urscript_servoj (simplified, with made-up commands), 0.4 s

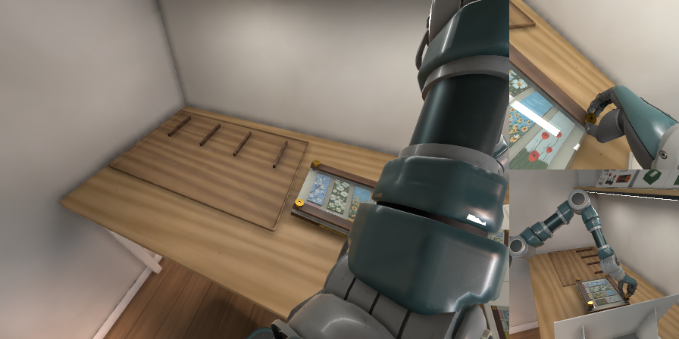R joints -30 134 -83 110 113 42 54, 137 -654 69, 1 1 -100, 57 -82 0, 18, tips 15 30 124, 24 62 125, 6 63 125, -10 43 56, -22 41 51. Torso joints 635. Base. Head -38 46. Camera 114 -56 557, 55 -42 -72, -61 -79 0
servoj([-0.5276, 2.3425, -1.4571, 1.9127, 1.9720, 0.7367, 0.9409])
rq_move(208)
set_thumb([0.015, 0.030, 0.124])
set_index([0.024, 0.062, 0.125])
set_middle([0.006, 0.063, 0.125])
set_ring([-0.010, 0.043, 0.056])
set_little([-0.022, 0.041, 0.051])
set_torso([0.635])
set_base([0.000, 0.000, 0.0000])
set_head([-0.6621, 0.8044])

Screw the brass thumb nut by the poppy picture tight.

servoj([-0.7781, 2.5334, -1.1963, 1.9669, 2.6845, 0.1412, 1.3155])
rq_move(248)
set_thumb([0.018, 0.044, 0.120])
set_index([0.023, 0.056, 0.123])
set_middle([0.006, 0.057, 0.123])
set_ring([-0.010, 0.044, 0.056])
set_little([-0.021, 0.041, 0.051])
